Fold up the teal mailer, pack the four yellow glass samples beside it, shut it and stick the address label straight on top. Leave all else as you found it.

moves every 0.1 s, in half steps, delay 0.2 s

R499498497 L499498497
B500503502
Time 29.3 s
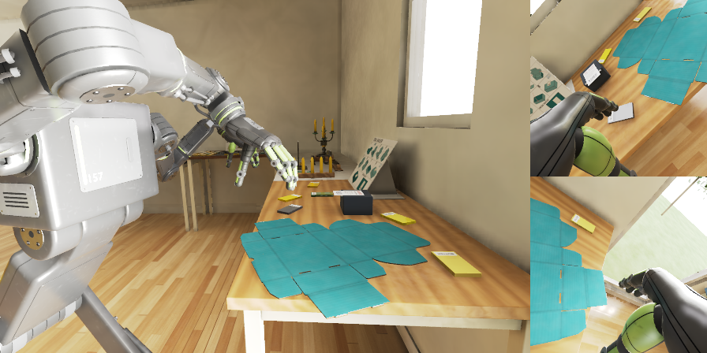C510 R501529390500600500595500469096t515488623i521606624m504606625r487607622l472604602e459481322 L475540528500600500405500530096t515512623i521394624m504394625r487393622l472396602e399538520

B499512507
B498523515
B498533522
B497541526
B496547529
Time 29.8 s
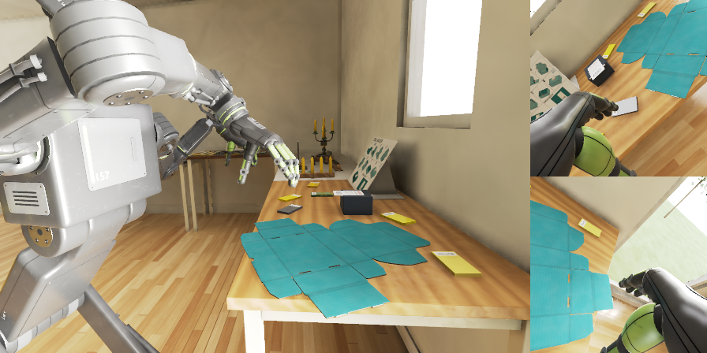C510 R503529403500600500596500473096t515488623i521606624m504606625r487607622l472604602e465481334 L472540539500600500403500526096t515512623i521394624m504394625r487393622l472396602e396538529

B496550532
B496550532
B496547530
B497540526
R498498492 B497533522
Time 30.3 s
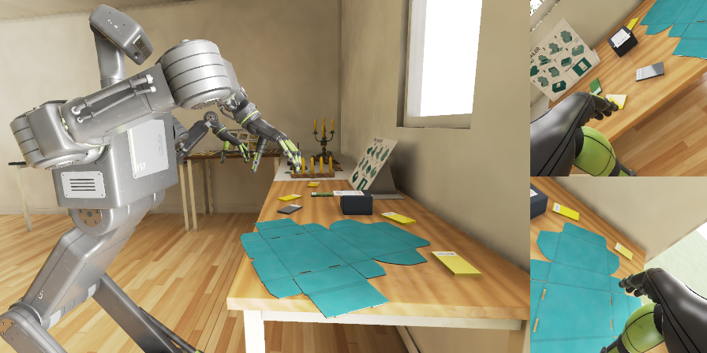C510 R508529443500600500599500485096t515488623i521606624m504606625r487607622l472604602e478481368 L461540575500600499401500514096t515512623i521394624m504394625r487393622l472396602e387538555

B498523515
B499511507
hold
hold
hold
